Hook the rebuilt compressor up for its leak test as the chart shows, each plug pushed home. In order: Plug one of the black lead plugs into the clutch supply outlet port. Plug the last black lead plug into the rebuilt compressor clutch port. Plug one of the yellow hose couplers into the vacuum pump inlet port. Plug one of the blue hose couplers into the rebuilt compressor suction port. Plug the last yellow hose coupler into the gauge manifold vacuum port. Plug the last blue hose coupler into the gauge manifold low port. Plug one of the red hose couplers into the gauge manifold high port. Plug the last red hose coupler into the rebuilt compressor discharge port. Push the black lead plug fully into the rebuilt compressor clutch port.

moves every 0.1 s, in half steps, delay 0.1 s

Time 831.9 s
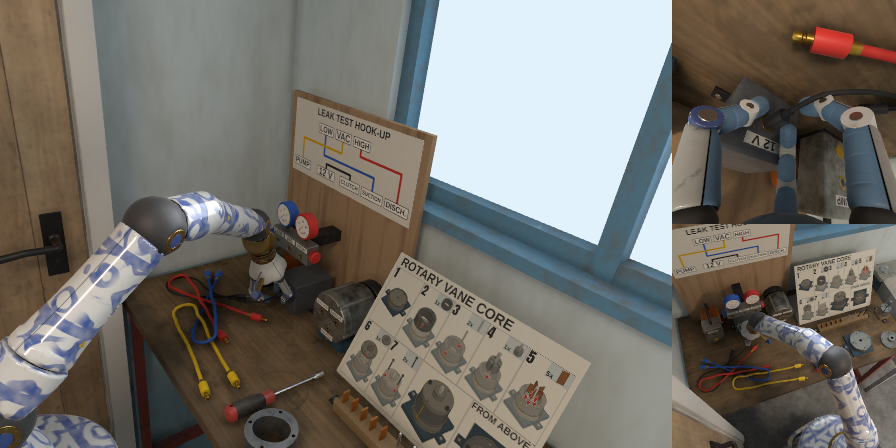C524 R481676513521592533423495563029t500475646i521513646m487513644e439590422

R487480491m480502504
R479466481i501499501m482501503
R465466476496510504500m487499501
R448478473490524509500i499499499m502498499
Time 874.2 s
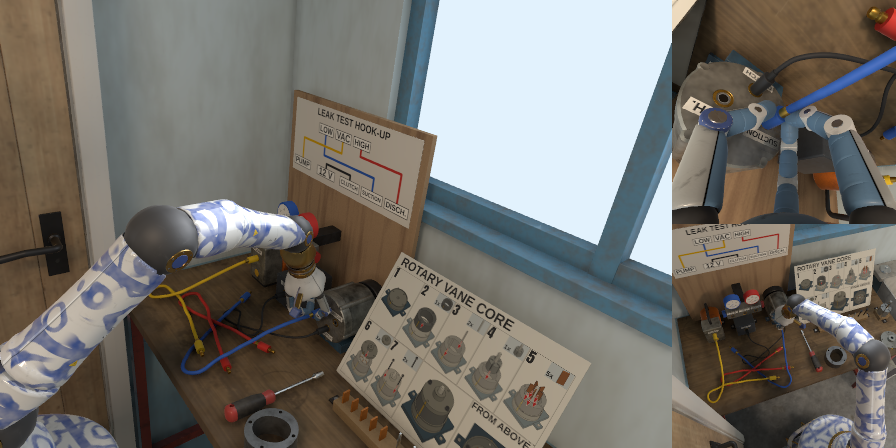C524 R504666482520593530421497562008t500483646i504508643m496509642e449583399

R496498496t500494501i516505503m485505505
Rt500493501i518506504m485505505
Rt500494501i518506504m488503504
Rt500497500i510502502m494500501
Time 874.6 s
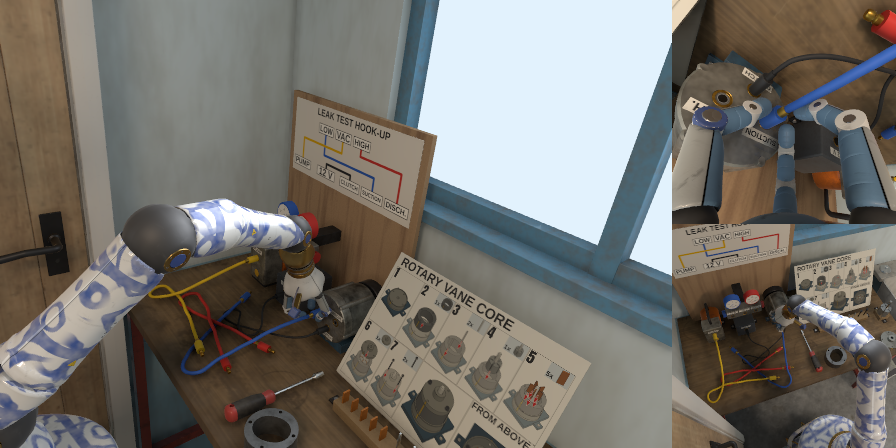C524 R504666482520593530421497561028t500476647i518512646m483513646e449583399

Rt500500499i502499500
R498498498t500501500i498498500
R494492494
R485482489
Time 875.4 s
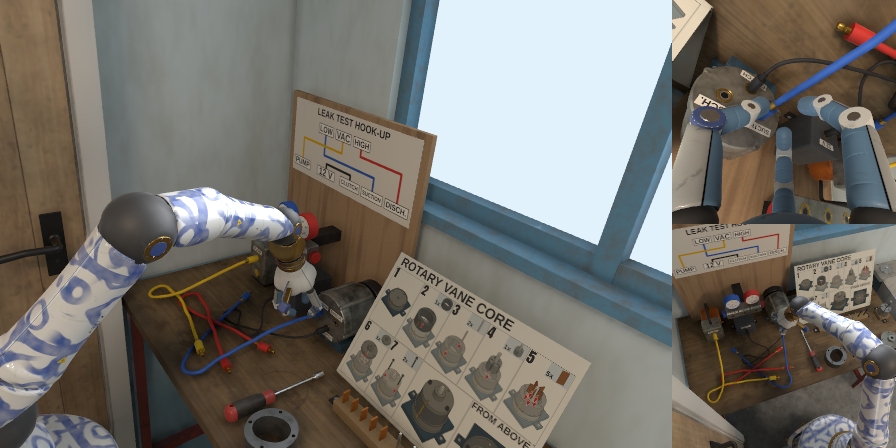C524 R498660477521593529424497565033t500476647i521512647m479512647e444578395

R437492482498552504500
R433498486498562506500
R433500490498566506500
R438500494498566504500
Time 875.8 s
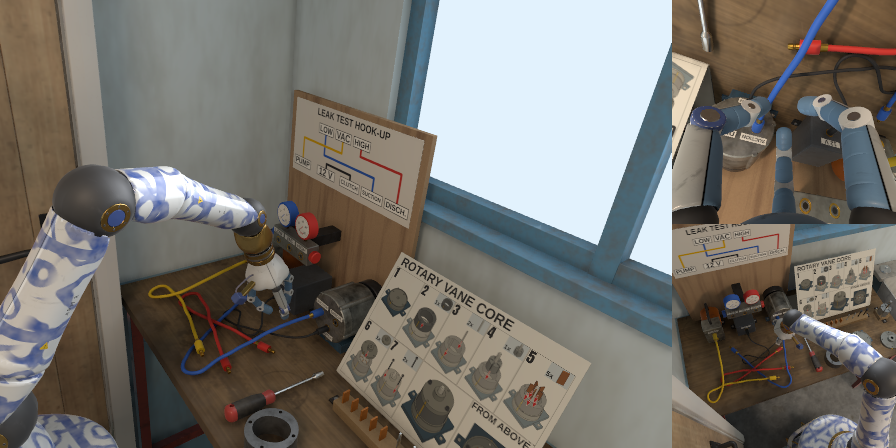C524 R484658473529594519456495589032t500476647i521512647m479512647e430570395

R442500495498566504500
R444500495500566504500
R446500495500566504500
R446500495502566504500
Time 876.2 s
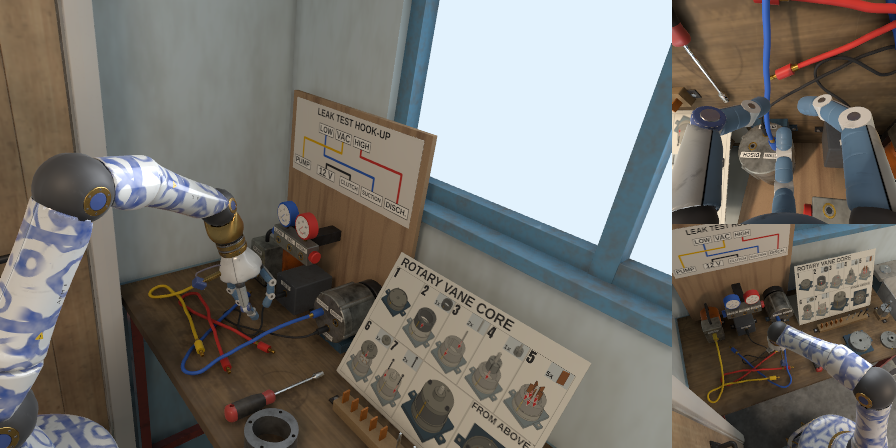C524 R472658471532595504504494600032t500476647i521512647m479512647e421568400

R446502495502566504500
R444502495502564504500
R444506495502566502500
R442512493502566502500
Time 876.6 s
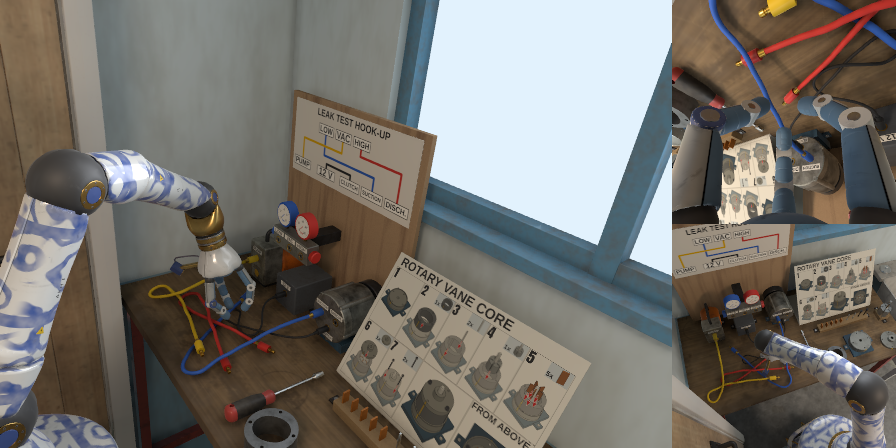C524 R460659470529595492550492586032t500476647i521512647m479512647e417568404

R440524493502564502500
R444536493502558502500
R460544496500542502500e507512522
R478546497500526502500
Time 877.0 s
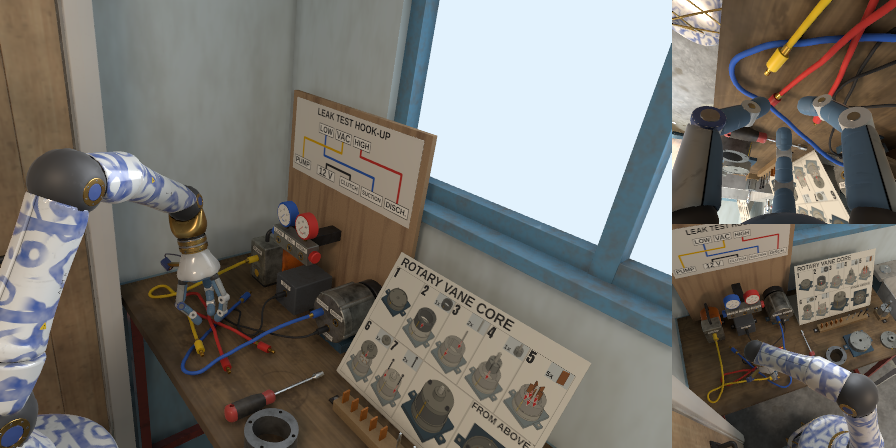C524 R447665468523596482583491556032t500476647i521512647m479512647e414570409

R492542498500514502500
R496530500
R500514500
hold
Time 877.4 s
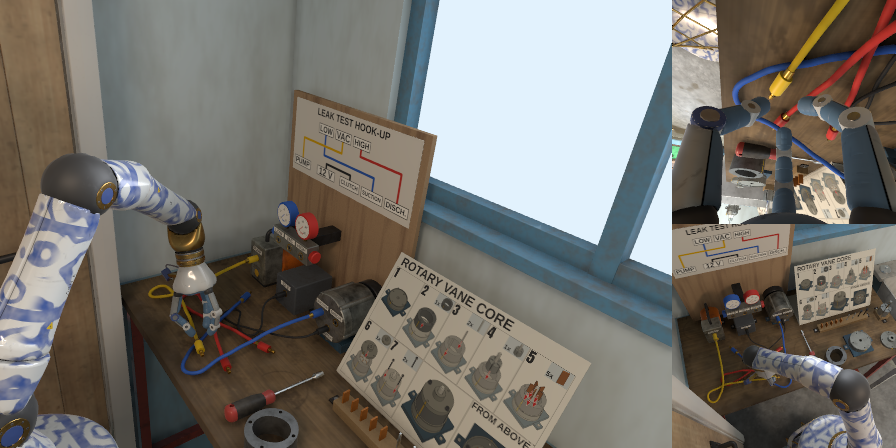C524 R445672468520596479587492548032t500476647i521512647m479512647e416572413

hold
hold
hold
R503510490502500500500
R507520482504500502500
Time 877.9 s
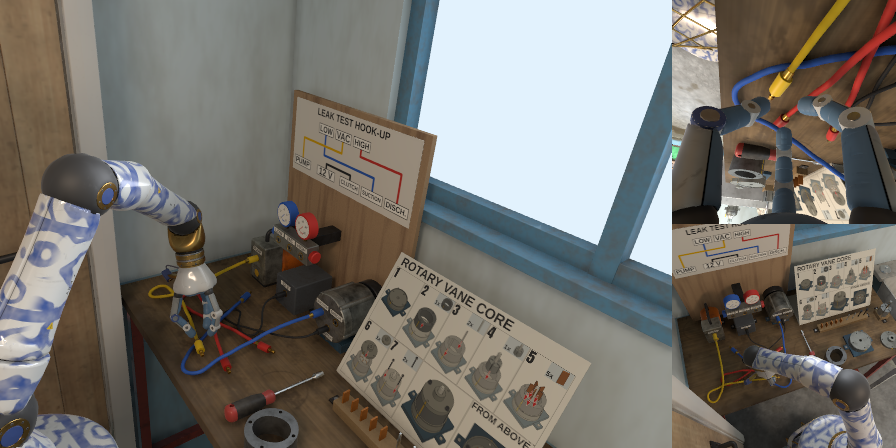C524 R445673468520596480587492548032t500476647i521512647m479512647e417572413

R507524480506500502500
R507526482506500504500
R505528488504500504500
R502528496504500502500
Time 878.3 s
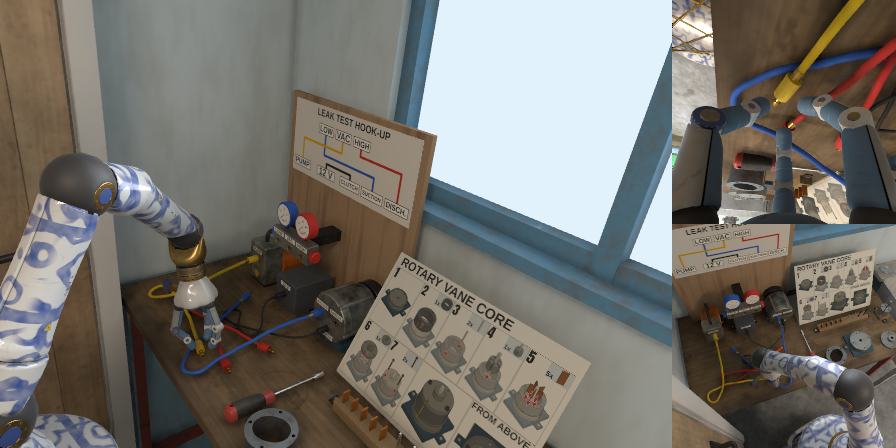C524 R447678464518597483588491548032t500476647i521512647m479512647e417571410

R496524504504500502500
R493516510
R493508514
R491502517
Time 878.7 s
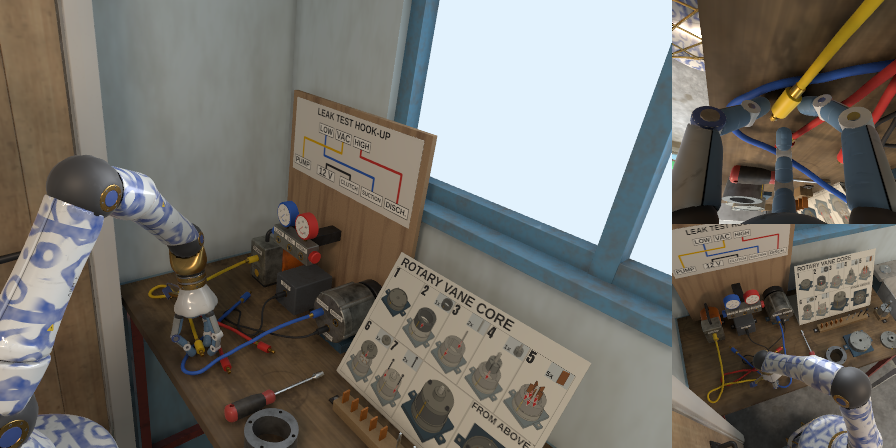C524 R446683465518597485588491547032t500476647i521512647m479512647e418573412

R491500515
R493500512
R495500510
R496500506
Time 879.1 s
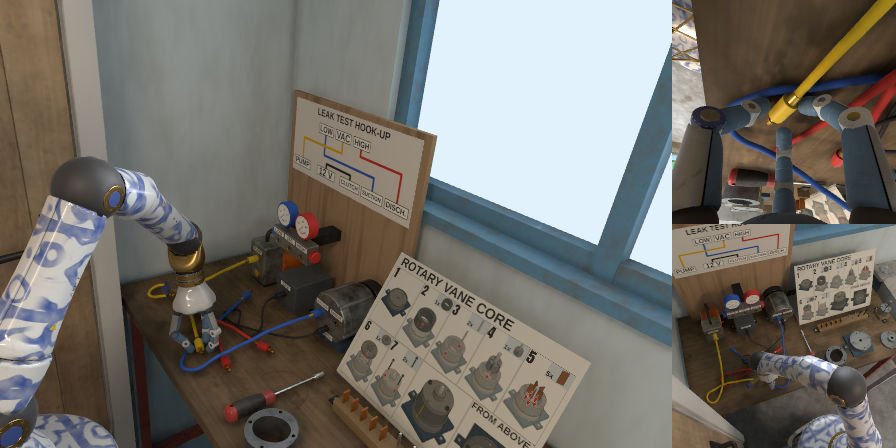C524 R444683468518597485588491547032t500476647i521512647m479512647e418574414

hold
R498500502
hold
hold
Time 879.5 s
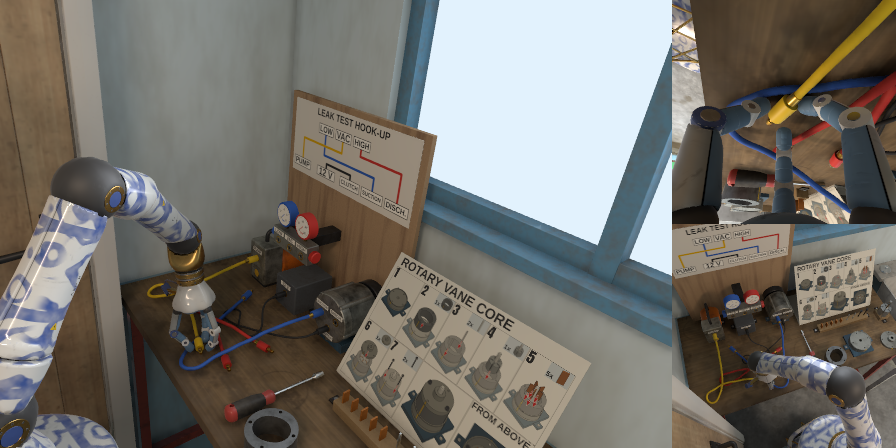C524 R444683469518597485588491548032t500476647i521512647m479512647e418574415

hold
R496502506500502500500
R493502514500504500500
R491500519500504500500
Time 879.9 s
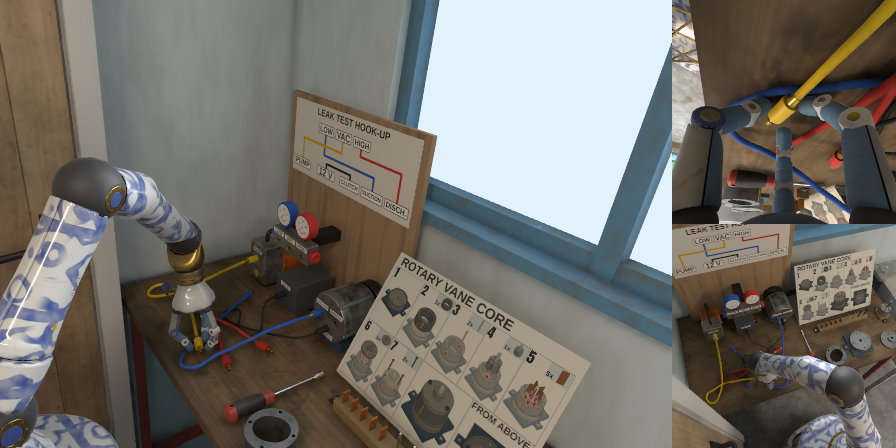C524 R444683470517597485588491547032t500476646i521512647m479512647e418574415

R493500516502504500500
R495502510t500499500
hold
hold
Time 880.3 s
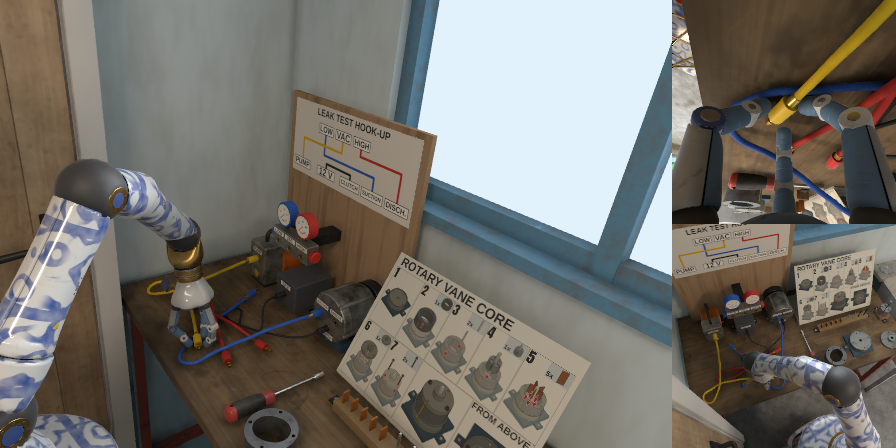C524 R442683473517597485589491545032t500477646i521512647m479512647e418576417

Rt500498501
hold
hold
hold
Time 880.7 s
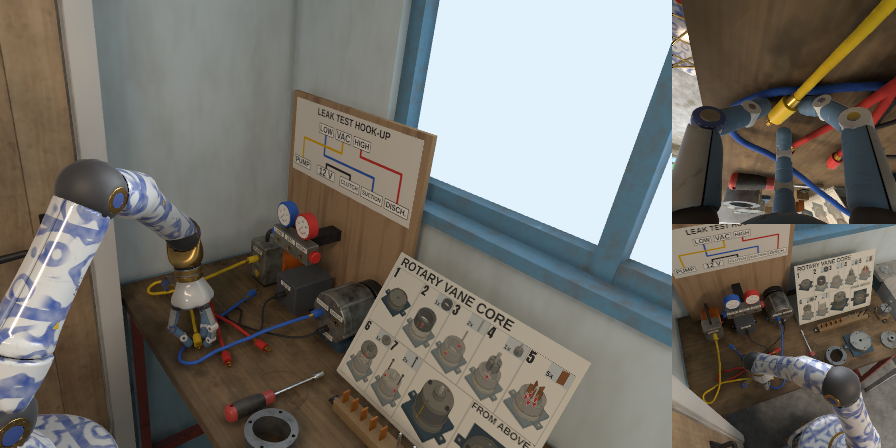C524 R442683473517597485589491545032t500477646i521512647m479512647e418576417

hold
R510500505500502500500t500497501
R521498509
R527500510
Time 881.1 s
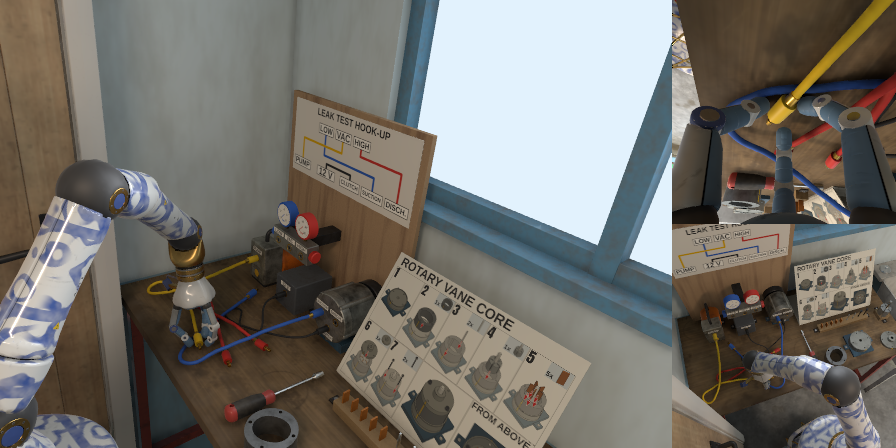C524 R443683473517597485589491545033t500475647i521512647m479512647e419576418

R525500511
R511500511t500501500
R499500510t500502500
R493500510
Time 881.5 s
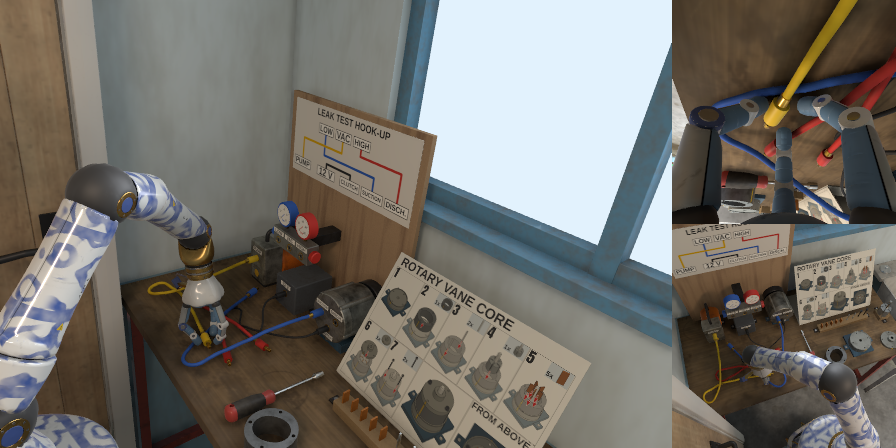C524 R447683476517597485589492544033t500474647i521512647m479512647e421578419

R493500512t500501499
Rt500501499
hold
R500500500
